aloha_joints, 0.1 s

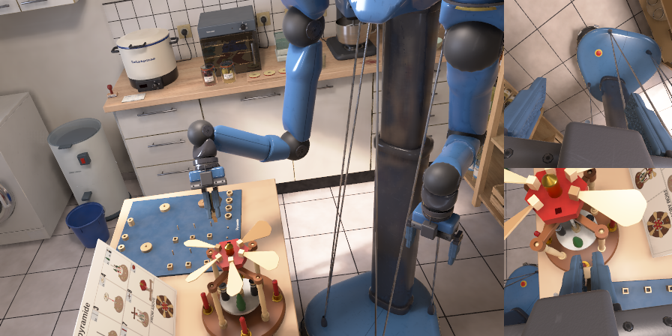R joints 23 4 121 36 -106 -53, 492 -254 268, 43 44 -79, 72 -69 1, 12. L joints 8 -34 143 0 -108 -8, 220 235 175, 0 0 -100, 0 -100 0, 94. Torso joints 830. Base. Camera 1005 470 1008, -56 -60 -57, -65 75 -14
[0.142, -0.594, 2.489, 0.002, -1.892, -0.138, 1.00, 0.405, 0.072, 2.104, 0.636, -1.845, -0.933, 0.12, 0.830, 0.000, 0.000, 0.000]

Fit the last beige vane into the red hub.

[0.144, -0.592, 2.488, 0.002, -1.894, -0.139, 1.00, 0.269, 0.102, 2.134, 0.596, -1.857, -0.823, 0.00, 0.829, 0.000, 0.000, 0.000]
